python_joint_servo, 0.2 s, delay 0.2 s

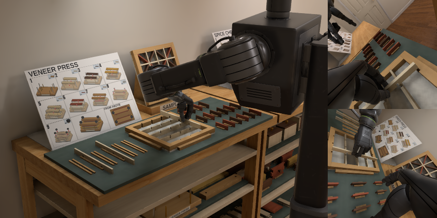R joints -38 62 38 118 83 -62 -24, 379 -414 163, 0 0 -100, 87 50 0, 81, tips 13 -11 103, 20 89 104, 5 90 105, -9 33 56, -18 32 50. L joints 67 -7 -93 60 96 -50 -49, 438 -203 64, 3 0 -100, 28 96 1, 2, tips 12 -32 105, 18 -47 105, 3 -47 104, -8 -34 56, -18 -33 50. Torso joints 831. Base. Camera -320 1216 705, 48 -80 -35, -86 -51 0
right.servo_j([-0.668, 1.075, 0.669, 2.062, 1.447, -1.090, -0.412])
right.gripper.move(0.081)
right.move_thumb(0.013, -0.011, 0.103)
right.move_index(0.020, 0.089, 0.104)
right.move_middle(0.005, 0.090, 0.105)
right.move_ring(-0.009, 0.033, 0.056)
right.move_little(-0.018, 0.032, 0.050)
left.servo_j([1.164, -0.121, -1.624, 1.047, 1.671, -0.878, -0.851])
left.gripper.move(0.002)
left.move_thumb(0.012, -0.032, 0.105)
left.move_index(0.018, -0.047, 0.105)
left.move_middle(0.003, -0.047, 0.104)
left.move_ring(-0.008, -0.034, 0.056)
left.move_little(-0.018, -0.033, 0.050)
torso.move(0.831)
base.move(0.000, 0.000, 0.000)

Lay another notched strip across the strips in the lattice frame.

right.move_thumb(0.013, -0.010, 0.103)
right.move_index(0.019, 0.089, 0.104)
right.move_ring(-0.009, 0.034, 0.056)
right.move_little(-0.017, 0.032, 0.050)
left.servo_j([1.144, -0.118, -1.626, 1.043, 1.660, -0.853, -0.860])
left.gripper.move(0.000)
left.move_thumb(0.012, -0.041, 0.102)
left.move_index(0.018, -0.043, 0.103)
left.move_middle(0.003, -0.044, 0.102)
left.move_ring(-0.008, -0.034, 0.055)
